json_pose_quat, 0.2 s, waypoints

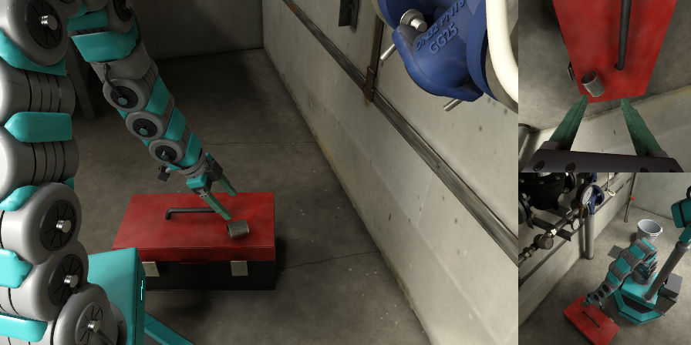R 337 362 270, 44 4 -90, 33 92 21, 58. Camera 292 -358 926, 13 77 -62, 98 -20 -4
{"arm": {"position": [0.337, 0.362, 0.270], "rotation": [0.215, 0.188, 0.956, 0.066], "gripper": 0.058}}

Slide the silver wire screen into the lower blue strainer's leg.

{"arm": {"position": [0.331, 0.358, 0.264], "rotation": [0.216, 0.115, 0.968, 0.051]}}
